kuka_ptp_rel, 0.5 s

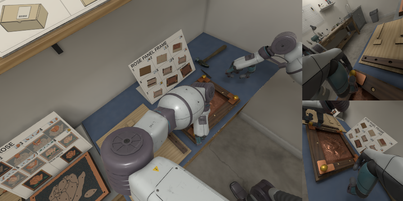R joints 20 30 -2 107 54 -81 -31, 606 -288 905, 2 2 -100, 70 71 3, 14, tips 24 34 133, 26 83 135, 8 54 93. L joints 88 26 -113 96 102 -95 -140, 480 104 851, -4 3 -100, 86 -51 -5, 11, tips 25 -36 133, 26 -79 135, 9 -55 79. Torso joints 557. Base. Camera 341 328 1607, 52 -16 -84, -52 -84 -16

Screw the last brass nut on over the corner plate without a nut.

R: PTP_REL {A1 -11.38, A2 -5.26, A3 0.49, A4 11.56, A5 -13.03, A6 4.43, A7 12.44}
R: GRIP(14.1)
L: PTP_REL {A1 -4.73, A2 12.41, A3 7.37, A4 0.87, A5 12.04, A6 22.68, A7 35.27}
L: GRIP(14.0)
L: SET_thumb({thumb_x 0.2, thumb_y 1.7, thumb_z -0.1})
L: SET_index({index_x 0.1, index_y -1.1, index_z -0.5})
